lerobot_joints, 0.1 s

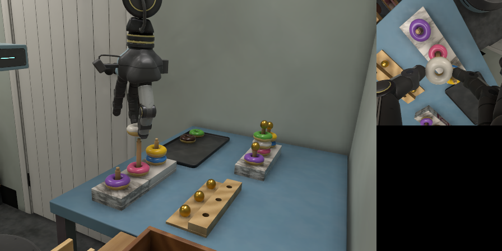R joints 29 44 37 106 -34 44 -104, 701 -1 160, -3 3 -100, -66 75 5, 46, tips 0 -36 176, 30 108 169, 0 33 178, -30 108 169. Torso joints 595. Camera 1001 -638 367, -26 92 -28, 96 28 5
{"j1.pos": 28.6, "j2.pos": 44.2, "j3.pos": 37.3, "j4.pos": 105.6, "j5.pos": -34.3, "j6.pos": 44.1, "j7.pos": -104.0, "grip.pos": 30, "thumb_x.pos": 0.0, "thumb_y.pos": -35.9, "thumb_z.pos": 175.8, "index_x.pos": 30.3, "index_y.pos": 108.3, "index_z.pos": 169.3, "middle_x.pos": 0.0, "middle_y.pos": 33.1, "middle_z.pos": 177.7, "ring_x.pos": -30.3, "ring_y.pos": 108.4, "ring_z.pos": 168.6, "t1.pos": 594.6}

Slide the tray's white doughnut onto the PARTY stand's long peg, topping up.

{"j1.pos": 28.0, "j2.pos": 45.0, "j3.pos": 36.6, "j4.pos": 105.6, "j5.pos": -34.9, "j6.pos": 43.2, "j7.pos": -103.6, "grip.pos": 20, "thumb_x.pos": 0.0, "thumb_y.pos": -33.8, "thumb_z.pos": 174.8, "index_x.pos": 30.3, "index_y.pos": 108.4, "index_z.pos": 169.2, "middle_x.pos": 0.0, "middle_y.pos": 29.7, "middle_z.pos": 177.1, "ring_x.pos": -30.3, "ring_y.pos": 108.5, "ring_z.pos": 168.5, "t1.pos": 594.6}
